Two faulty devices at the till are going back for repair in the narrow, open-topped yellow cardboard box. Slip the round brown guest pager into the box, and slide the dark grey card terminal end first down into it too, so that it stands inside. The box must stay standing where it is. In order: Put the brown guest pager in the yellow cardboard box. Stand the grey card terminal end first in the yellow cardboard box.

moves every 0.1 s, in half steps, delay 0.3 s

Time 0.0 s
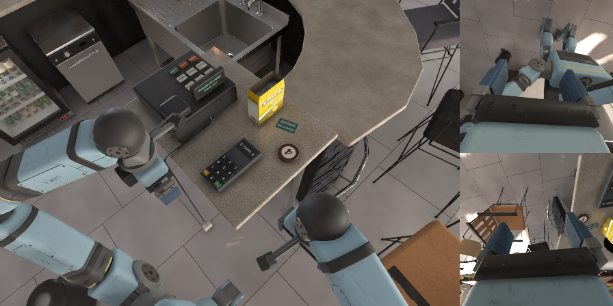C560 R526650281500600500433500575094e563620189 L450627309500600500567500425094e360621296

hold
R500496500 L500496500
R500486500e500486500 L500486500e500486500
R500474500e500470500 L500474500e498472500
R500462500e500462500 L500462500e500462500
R500452498e498460500 L500452498e502458500
R500450500e498460500 L500450500e504458499
R500456500e498460500 L500456500e502460500
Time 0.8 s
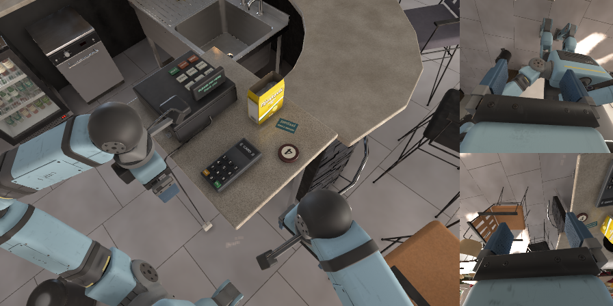C560 R526645281500600500433500575094e563617189 L450623309500600500567500425094e360618296

R500460500e500462500 L500460500e500460500
R500464500e502462500 L500464500e498462500
R500464500e502462500 L500464500e498462500
R500462500e500460500 L500462500e500460500
R500460500e500460500 L500460500e500460500
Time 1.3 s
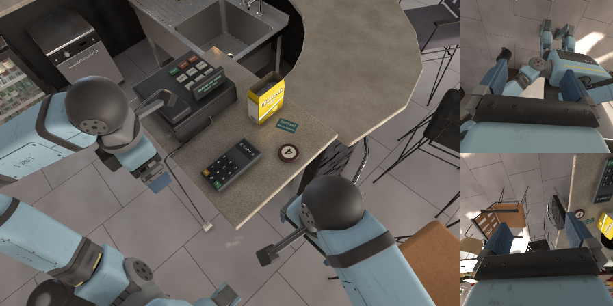C560 R526633281500600500433500575094e563605190 L450610309500600500567500425094e360607296

R500462500e500460500 L500462500e500460500
R500460500e500460500 L500460500e500460500
R500460500e500460500 L500460500e500460500
R500462500e500460500 L500462500e500460500
R500470500e502462500 L500470500e496462501
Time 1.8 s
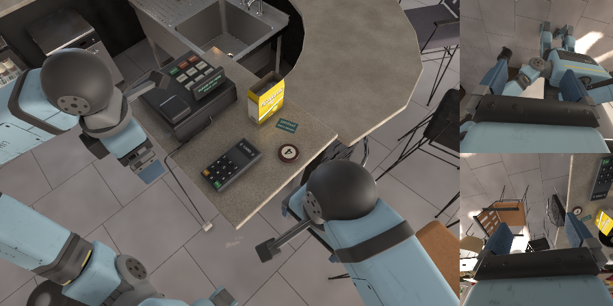C560 R526622281500600500433500575094e563594189 L450599309500600500567500425094e360596296

R500482500e504470499 L500482500e494472501
hold
R500498502
hold
R500498500
